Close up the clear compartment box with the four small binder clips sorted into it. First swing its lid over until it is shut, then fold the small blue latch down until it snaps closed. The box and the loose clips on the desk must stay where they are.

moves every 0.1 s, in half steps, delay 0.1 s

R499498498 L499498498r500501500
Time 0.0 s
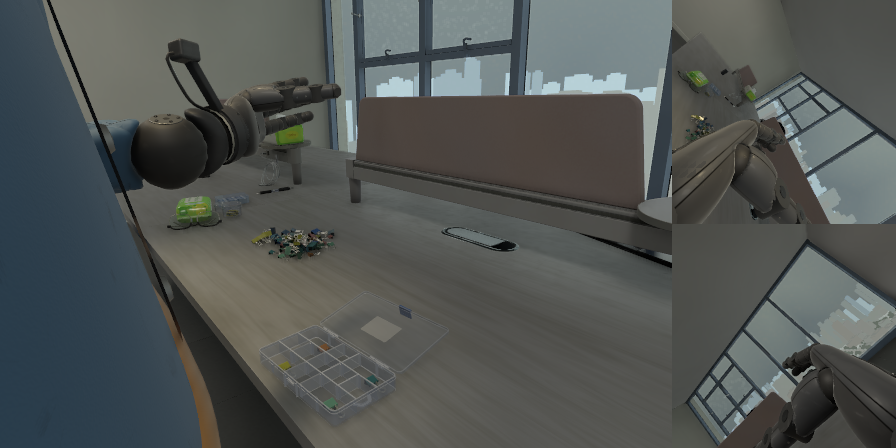C517 R561503279480492598595474518095t517487622i529606624m506607625r482607621e499514170 L497503405592484535536500407096t517513622i529394624m506393625r482393621e397506327

L502500499503504503500t500495502i499506501m500506500r501506500
L510506499507510508500t500489502i499511501m500512500r501512500
L518512500512516514500i499511501m500512500r501512500
L524518500516520518500t500489500i499512500m500512500r501512500
L527522500519522521500t500490500i499512500m500512500r501512500
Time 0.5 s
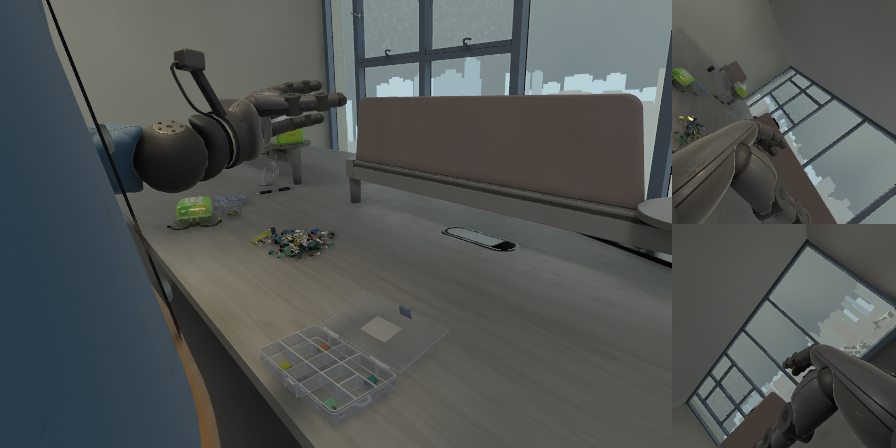C517 R561503279480492598595474518095t517487622i529606624m506607625r482607621e499514170 L500505404596489526527509404080t517502624i528406625m506405625r483405621e396505331

L528524499518524524500t500490500i499511500m500512500r501512500
L526524499518522524500t500489500i499511500m500512500r501512500
L526524499517522525500t500490500i500505500m500505500r500505500
L526526499517522525500t500491500i500505500m500505500r500505500
L523526499515520526500t500499500m500502500
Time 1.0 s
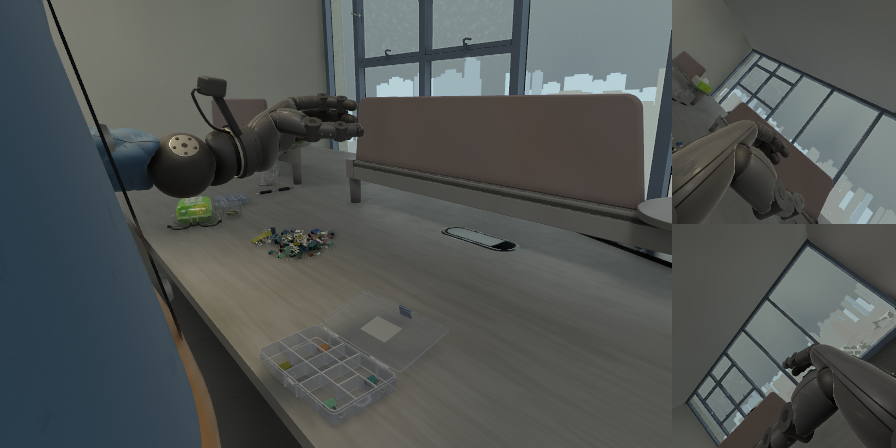C517 R561503279480492598595474518095t517487622i529606624m506607625r482607621e499514170 L508513404599509505502529404049t517487624i526421625m506420625r485421621e394500347

L521526500515520526500t500490499i499509499m500506499
L521526500515520526500t500498500i500501500m500502500
L521528500515518529500t500491498i500505499m500503499
L520528501514518531500t500503500i500497500m500499500
L518528503514516531500
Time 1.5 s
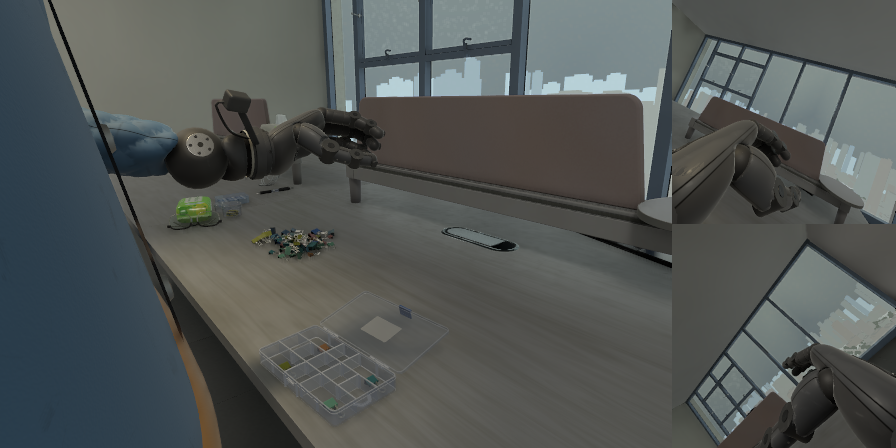C517 R561503279480492598595474518095t517487622i529606624m506607625r482607621e499514170 L514523404593535490476539411036t517478623i526427624m506425624r485423621e396494360

L518528503514516531500
L515528502512516532500
L514528504512516532500
L511530504511516530500
L510532505509514532500
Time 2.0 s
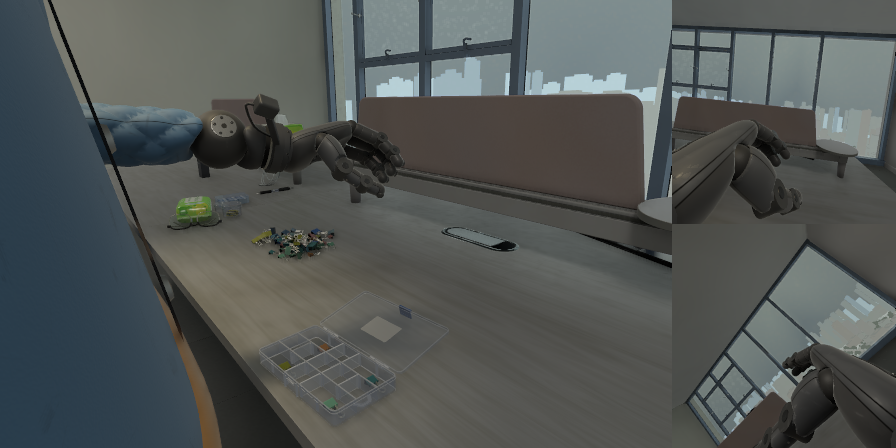C517 R561503279480492598595474518095t517487622i529606624m506607625r482607621e499514170 L518532405576562482451538421042t517483624i526424624m506424624r485423621e402499359

L509530508509512535500
L509530508509512535500
L507530508506512534500
L504530507506512534500
L502530509505510536500
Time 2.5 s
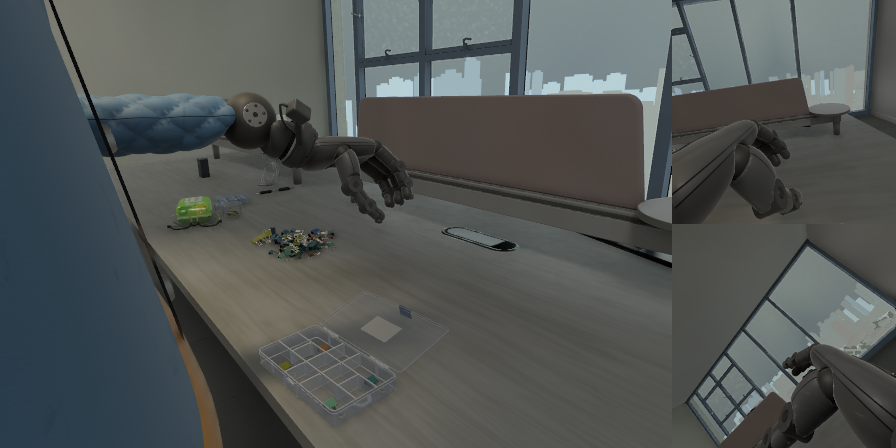C517 R561503279480492598595474518095t517487622i529606624m506607625r482607621e499514170 L520542407550584479432524431042t517483624i526424624m506424624r485423621e410501364

L502530509505510536500
L502530509505510536500
L499530508503508537500
L498530510500506537500
L498530510499506535500
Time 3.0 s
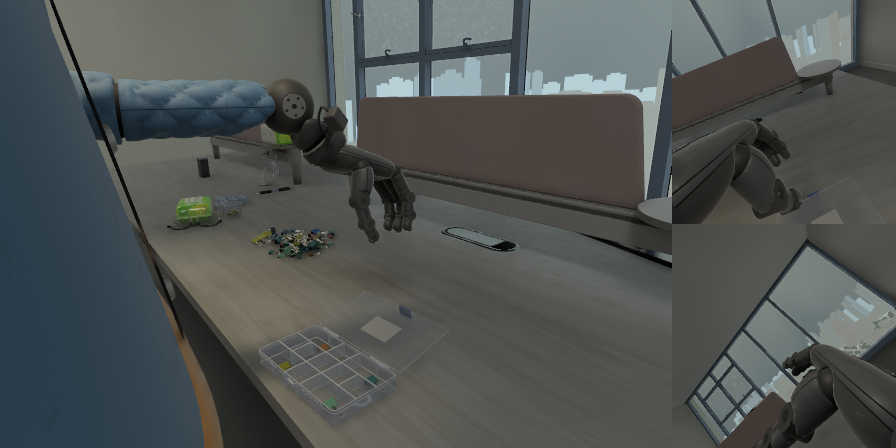C517 R561503279480492598595474518095t517487622i529606624m506607625r482607621e499514170 L520552410517596479422500438042t517483624i526424624m506424624r485423621e420498374

L495530510499506535500
L494530508499506535500
L494530508498504537500
L494530508496502538500
L494524508495502531500
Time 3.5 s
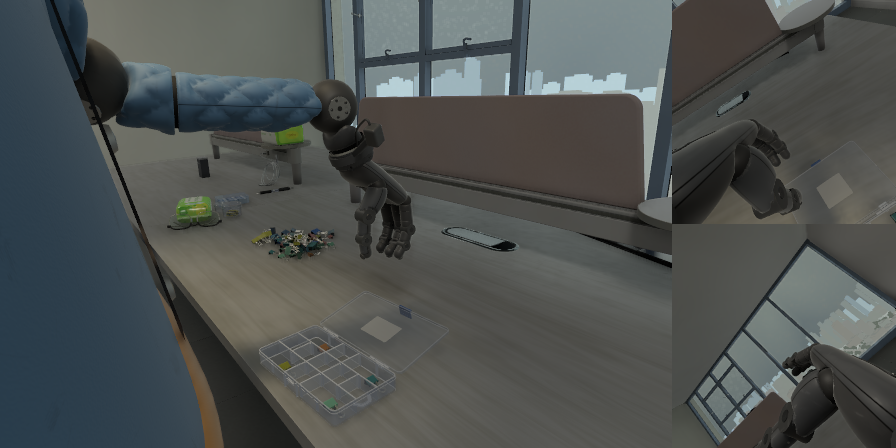C517 R561503279480492598595474518095t517487622i529606624m506607625r482607621e499514170 L517562413482596477424472442042t517483624i526424624m506424624r485423621e434496381

L495516504496502522500
L494508500498500513500
L497502497501500504500
L499498498
hold
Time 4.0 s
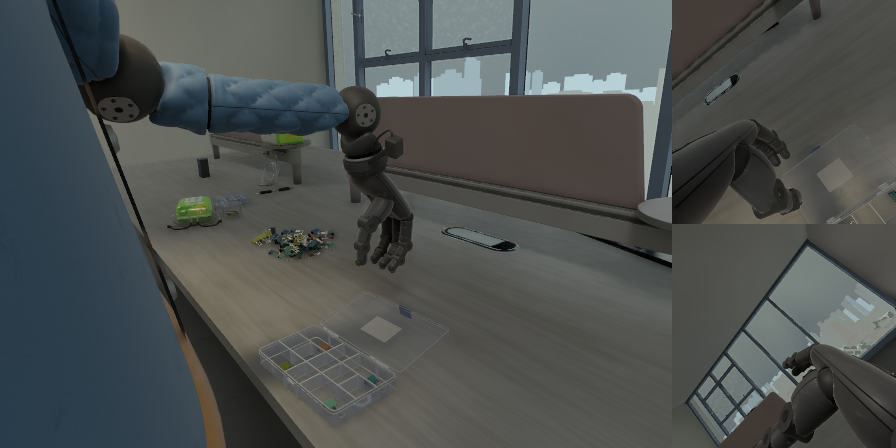C517 R561503279480492598595474518095t517487622i529606624m506607625r482607621e499514170 L516565414468591475429459443042t517483624i526424624m506424624r485423621e444496382

R499498498
hold
hold
L497492497
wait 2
L499502496
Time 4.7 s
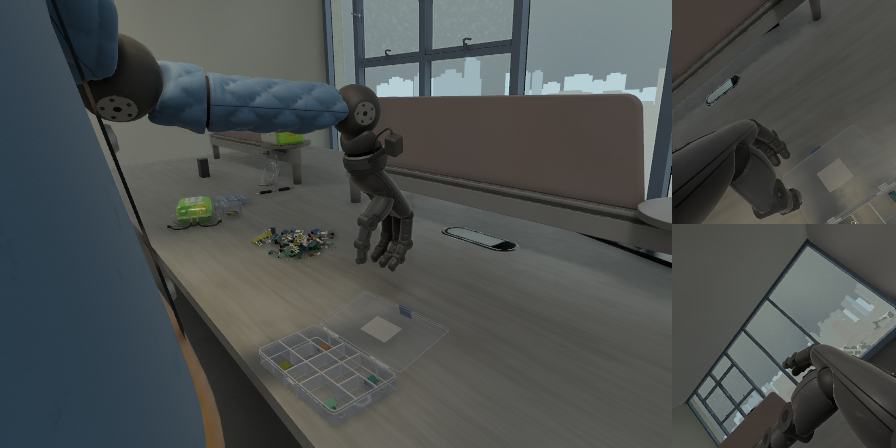C517 R561503279480492598595474518095t517487622i529606624m506607625r482607621e499514170 L516565414468592475428460443042t517483624i526424624m506424624r485423621e443496382

L503520495
L506542492
L509556492
L508560493500500500500
L499548490
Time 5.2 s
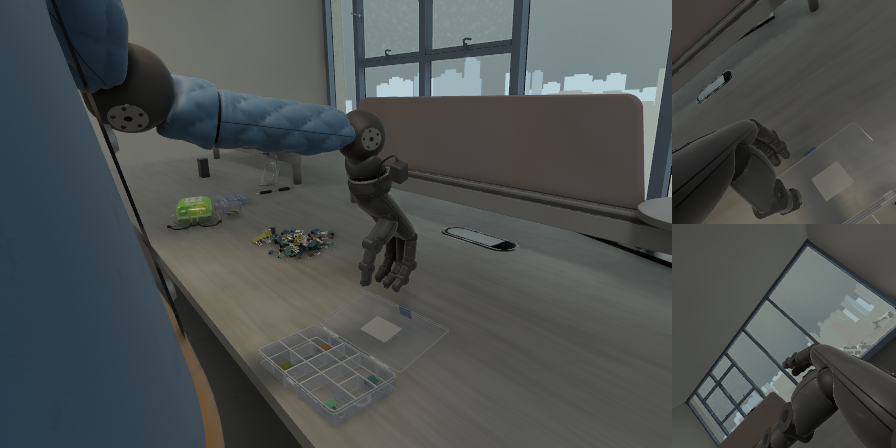C517 R561503279480492598595474518095t517487622i529606624m506607625r482607621e499514170 L518575413468591475429459443042t517483624i526424624m506424624r485423621e447499379

L489532488
L482518486
L480508483
L482498486
L486490491
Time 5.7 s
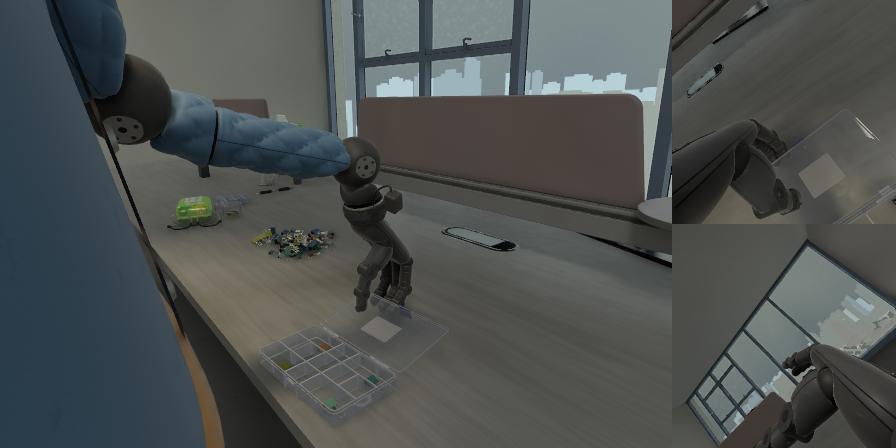C517 R561503279480492598595474518095t517487622i529606624m506607625r482607621e499514170 L514582410468591475429459443042t517483624i526424624m506424624r485423621e447501376

L492480494
L495472494
L496478495
hold
hold
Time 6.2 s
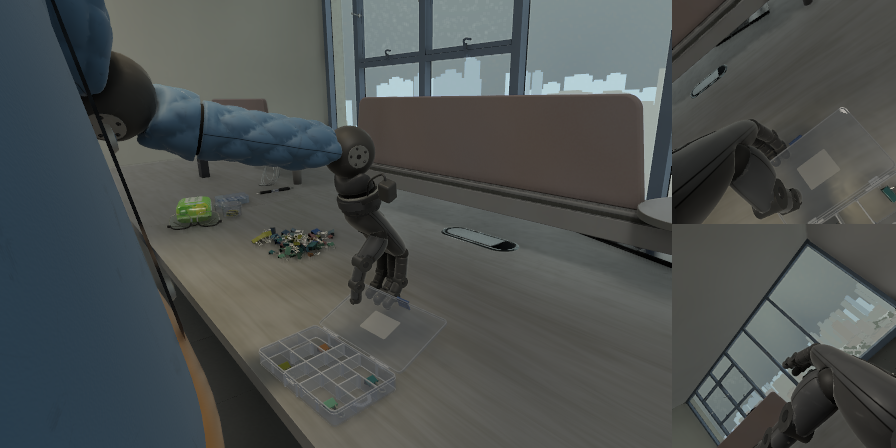C517 R561503279480492598595474518095t517487622i529606624m506607625r482607621e499514170 L513578408468591475428459443042t517483624i526424624m506424624r485423621e442500377

hold
L497480497503500497500t500495500i500504500m500504500r500505500
L493462495505500493500
L484452490509500486500t500495500i500504500m500504500r500505500
L476454481515500481500t500496500i500504500m500504500r500505500
L465458472518500478500t500496500i500504500m500504500r500504500
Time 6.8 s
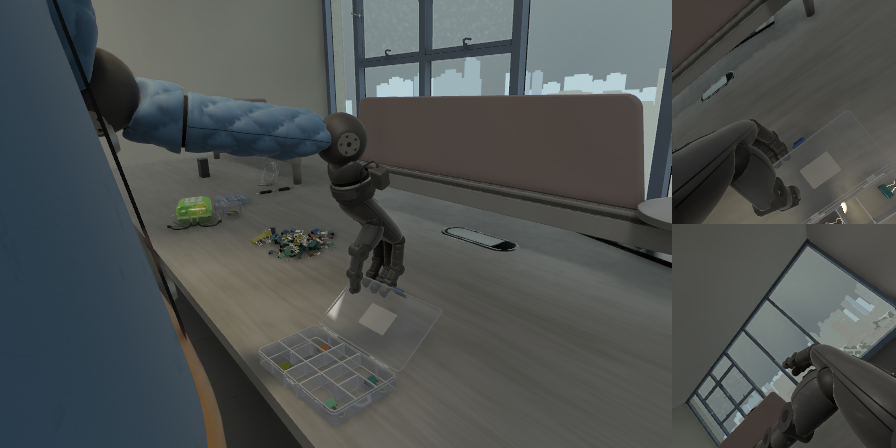C517 R561503279480492598595474518095t517487622i529606624m506607625r482607621e499514170 L512572408473594478427466441034t517479624i526428624m506428624r485428621e435499378

L460462466519500476500t500496500i500504500m500504500r500503500
L454470460520500472500t500494499m500501500
L450478459522500470500t500499500m500501500
L450488459523500472500t500495499i500503500m500501500
L454498463523500472500t501489497i499507498m500504499
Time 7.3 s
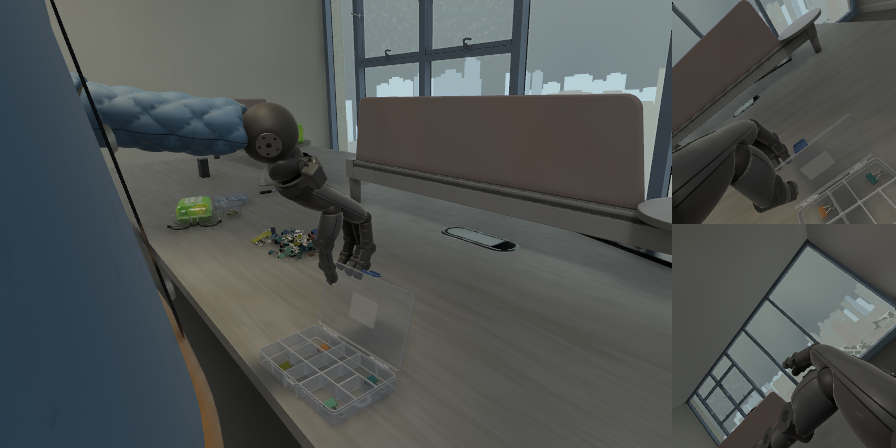C517 R561503279480492598595474518095t517487622i529606624m506607625r482607621e499514170 L502563400497600497422496438024t517472623i525432624m506432624r486432621e409495371

L458510468523500472500t500499500i500501500m500500501
L461520471522502473500t499505501i500498501
L461528471520502474500t499508502m500499501
L459532469519504476500
L462536469517504477500i500499500
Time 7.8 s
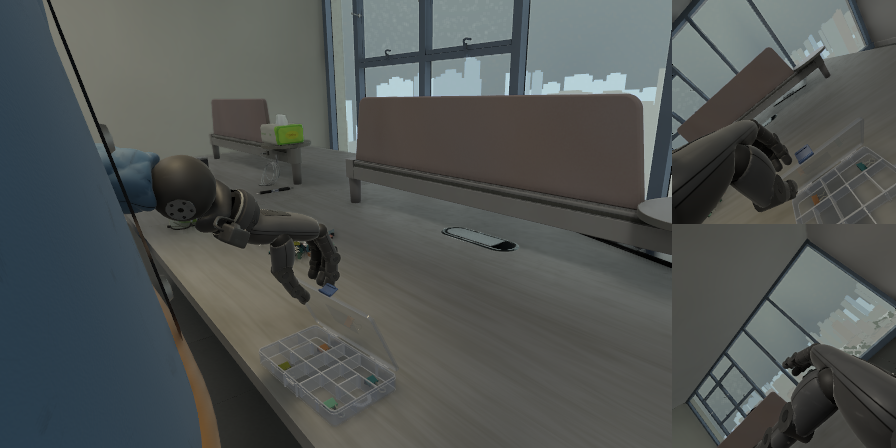C517 R561503279480492598595474518095t517487622i529606624m506607625r482607621e499514170 L492567392523596517424528441022t517472623i525434625m506433625r486432621e394501343

L466536471516504478500
L470536475514504480500
L473532478512506484500
L477524480508506491500
L481516485503504495500
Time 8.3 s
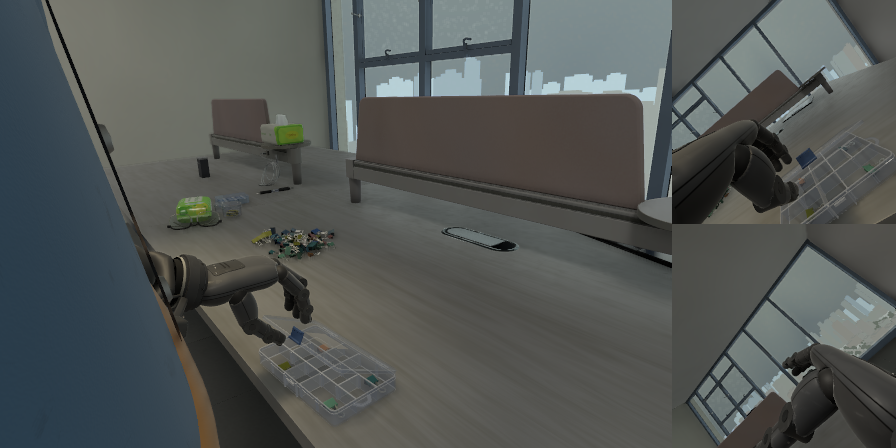C517 R561503279480492598595474518095t517487622i529606624m506607625r482607621e499514170 L483576385541587529429550450024t517474624i525433625m506433625r486432621e396506320

L484506488497502503500
L488498489491500514500
L502488496484498522500
L517482498481496527500
L531482499480496528500
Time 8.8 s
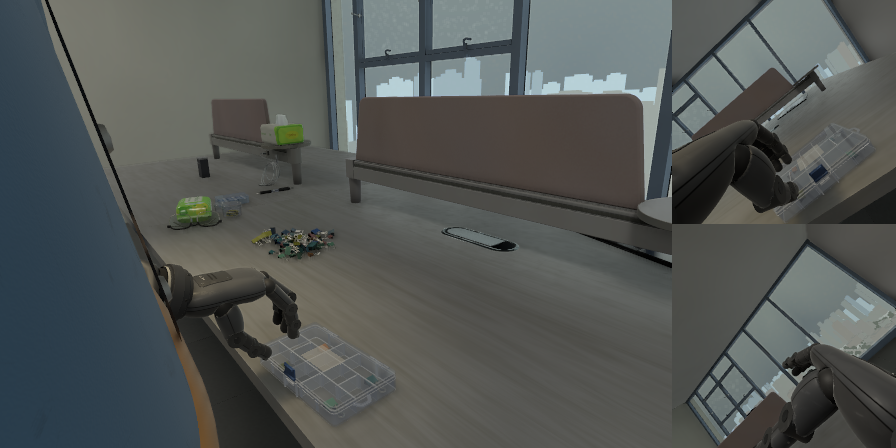C517 R561503279480492598595474518095t517487622i529606624m506607625r482607621e499514170 L480578382535590524425543449024t517474624i525433625m506433625r486432621e392503322

L538488498478496530500
L544496499478498530500
L544504496478498530500
L536510495480498528500
L524512494481498527500
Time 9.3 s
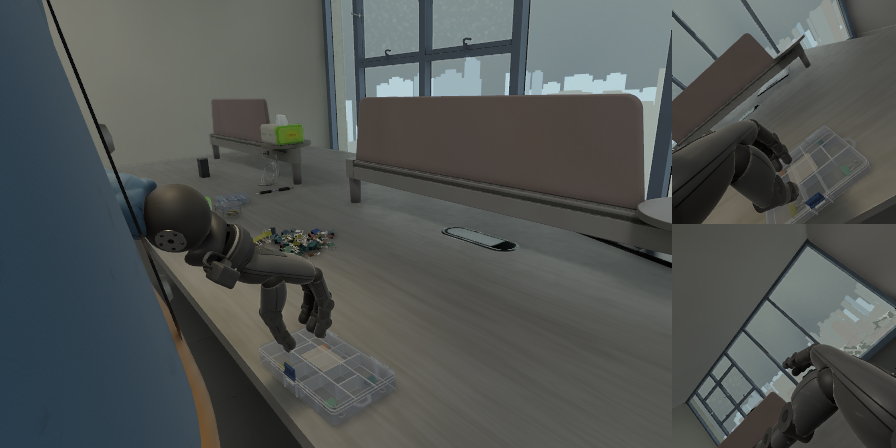C517 R561503279480492598595474518095t517487622i529606624m506607625r482607621e499514170 L490577381508600505420510441024t517474624i525433625m506433625r486432621e396501347

L513514497487498519500
L506514498
L500514497498500501500
L497512497
L499506498
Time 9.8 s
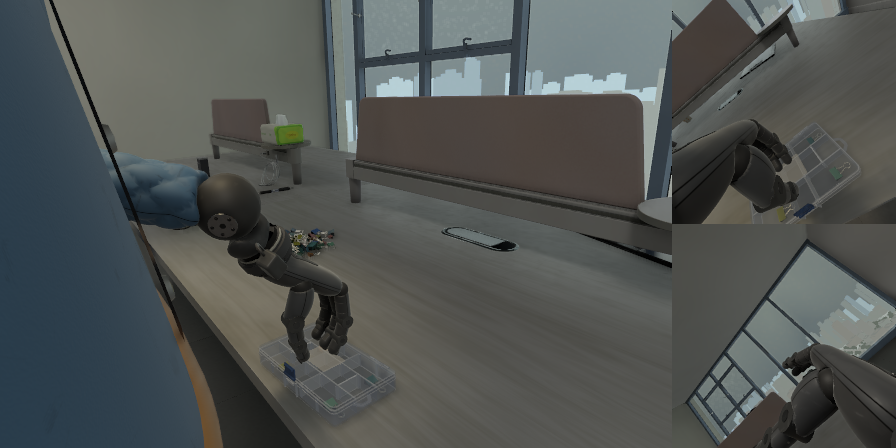C517 R561503279480492598595474518095t517487622i529606624m506607625r482607621e499514170 L493581380494600496420493440024t517474624i525433625m506433625r486432621e404503356

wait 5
L497498500
Li500499500
hold
hold
L489504494502500499500t500505500i501494500m500495500r500495500
L481510487503500495500t500510500i501487500m500489500r499490500
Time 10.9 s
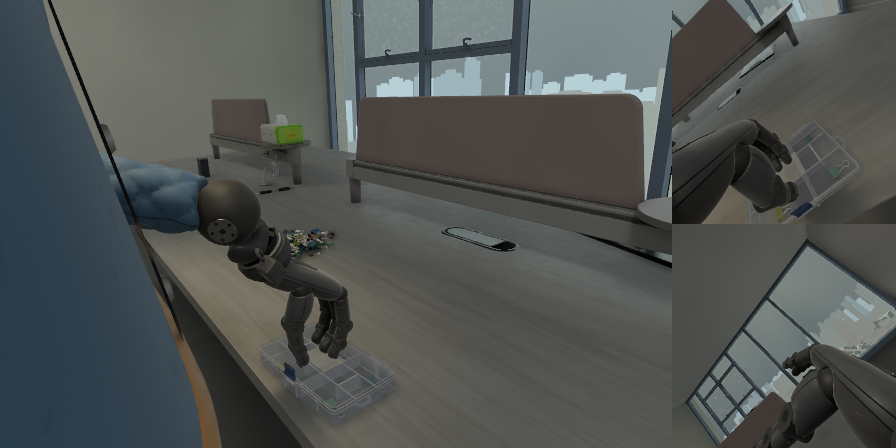C517 R561503279480492598595474518095t517487622i529606624m506607625r482607621e499514170 L493582380494600496420493440024t517474624i525433625m506433625r486432621e405503355

L475510484t500515500i502480499m500483500r499486500
L478510484502500499500t500512500i502480499m500484500r499488500
L486510491t500512500i502483499m500486500
L493510495502500499500m500489500
L496514498506500492500t500502500m500491501
